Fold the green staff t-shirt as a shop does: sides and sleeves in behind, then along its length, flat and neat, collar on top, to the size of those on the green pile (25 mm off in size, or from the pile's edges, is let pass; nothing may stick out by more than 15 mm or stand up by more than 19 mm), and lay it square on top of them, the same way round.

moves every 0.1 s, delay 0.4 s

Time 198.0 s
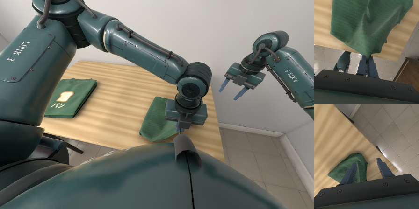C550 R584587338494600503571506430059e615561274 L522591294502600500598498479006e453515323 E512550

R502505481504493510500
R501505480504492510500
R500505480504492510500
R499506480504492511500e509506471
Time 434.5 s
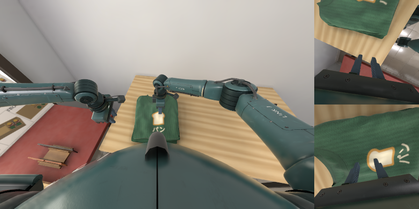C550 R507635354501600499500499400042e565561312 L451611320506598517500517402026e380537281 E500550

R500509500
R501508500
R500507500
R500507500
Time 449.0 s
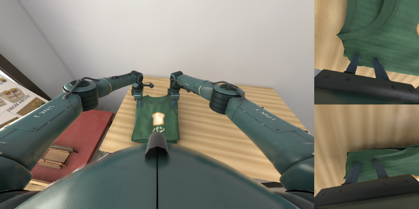C549 R530644376501600500500500400042e557564311 L476643373500600500501500400042e441561311 E500550

L501501500
R499502500
R498502500 L501501500
R497502500 L501501500
R496502500 L502501500
R496502500
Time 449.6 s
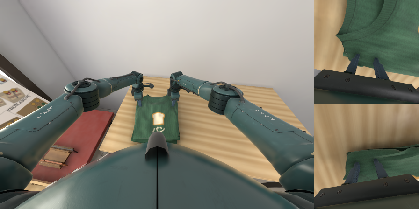C549 R530644376501600500500500400042e557565311 L476643373500600500501500400041e442562311 E500550

R496502499 L501501500
R495502499 L501501501
L502501501
R496502500 L502501500
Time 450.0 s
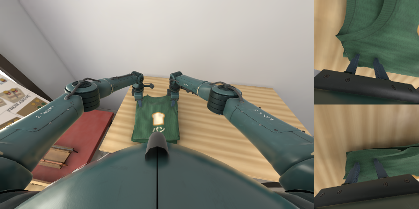C549 R529644376501600500500500400042e555565311 L476643373500600500500500400042e442562311 E500550

R496502500
hold
hold
hold
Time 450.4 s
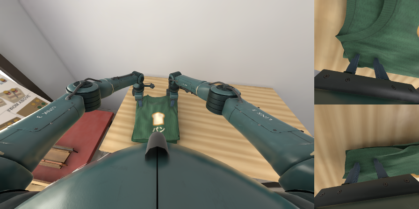C549 R528644376501600500500500400042e555565311 L477643373500600500501500400042e443562311 E500550

R498500499 L501499500
R497498499 L501497500
R498496500 L500495501
R500494500 L499494501
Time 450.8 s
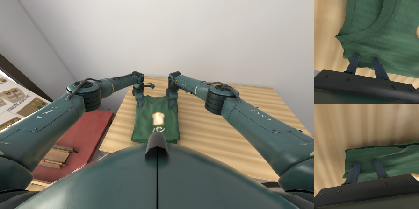C549 R528644376501600500500500400042e553565311 L477643373500600500500500400042e443562311 E500550

R500492500 L500493500
R500491500 L501492500
R500490500 L500491500
R501489500 L500490500e494490502
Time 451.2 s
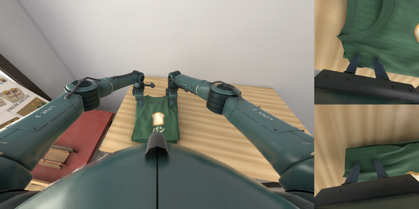C550 R527643376501600500500500400042e555564311 L477642373500600500500500400042e442561311 E500550

R500489500 L500489500
R500488500 L500488500
R501487500 L500488500
R502487499 L498488499
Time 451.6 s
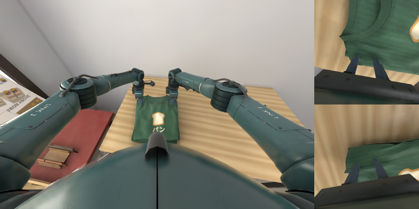C550 R527639376501600500500500400042e558562311 L477638373500600500500500400042e440559312 E500550

R506488496 L494488497
R511487493 L489487494
R516487491 L484488490
R520488488 L481488488
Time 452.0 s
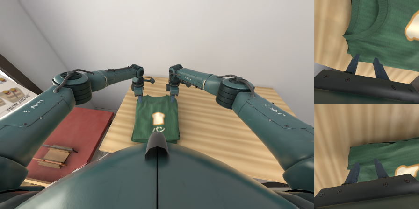C550 R527634376501600500500500400042e562559312 L477633373500600500500500400042e438555312 E500550

R523488486 L478488486
R525488485 L476489485
R525490485 L475490485e469488490
R524491486 L477491485
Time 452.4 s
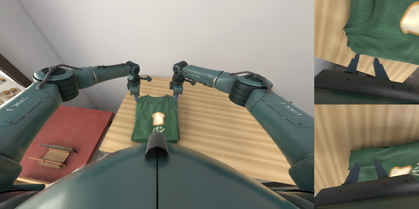C550 R533627372501600500500500400042e572556312 L471627369500600500500500400042e429551312 E500550

R522491487 L479491487
R520492488 L480492488
R517494490 L483494490
R514496492 L486496492500500499500
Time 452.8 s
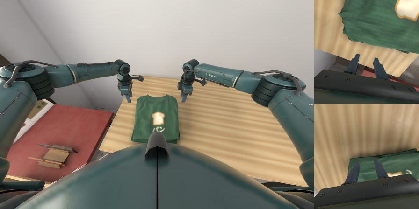C549 R544622366501600500500500400042e587553309 L461622363500600501500501400042e414546308 E500550

R507498496 L493498496
R502499499 L498499499
R500500500
hold
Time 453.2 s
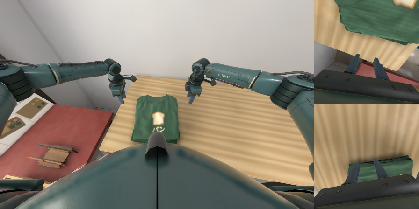C549 R551619362501600500500500400042e597551304 L453619359500600501500501400042e405543303 E500550

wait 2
R499504503 L501503503
R498507506500500500503 L503507506500500500503
R498510508 L504509508
R497511510 L504510510
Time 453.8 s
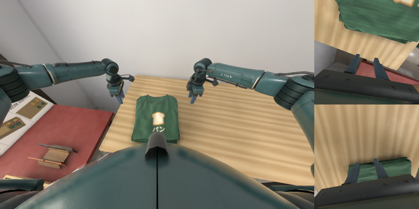C549 R553618360501600500500500400042e599550303 L451618357500600501500501400042e402543302 E500550

R497513511 L506511511
R496514512 L506513512
R496516512 L506514512
R496516512500500500504 L507514512500500501504
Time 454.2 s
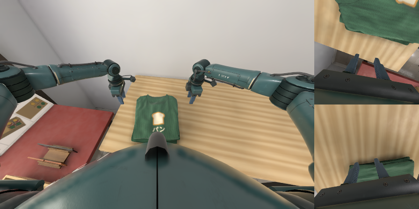C550 R553621363501600500500500400045e597552304 L452621360501600500500500400045e405544303 E500550

R495517512 L507514512
R495517511 L507514511
R495517509 L506515509e517507504
R495516507501500500503 L506514507501500500503
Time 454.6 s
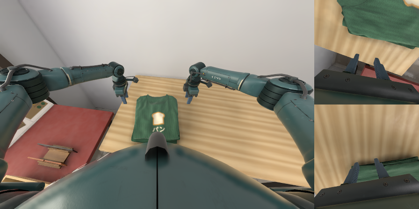C550 R551626367501600500500500400045e590555307 L455625364501600500500500400045e411548306 E500550

R495516505 L505514505
R495515503 L504514502
R495514501 L504512501
R495513501 L504511501
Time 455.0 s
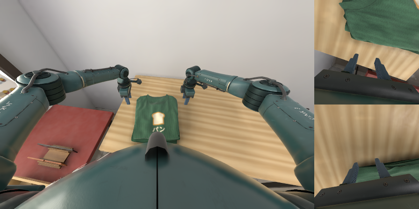C550 R549635372501600499500499400049e582559309 L458633369500600500500500400049e420553309 E500550

R496511501 L504509501
R496510500 L503509500
R497508500 L502507500
R497507500 L502506500
